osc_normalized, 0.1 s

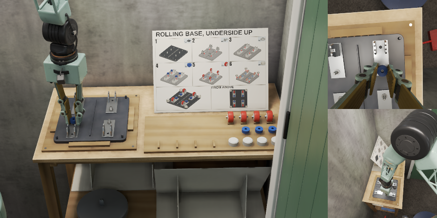R 576 -229 55, 0 0 -100, 20 98 0, 24. Base. Camera -916 -568 1145, 81 1 -58, 0 -100 -2

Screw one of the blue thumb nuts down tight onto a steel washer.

[0.000, 0.000, 0.000, 0.000, 0.011, 0.007, 0.55, 0.000, 0.000, 0.000]
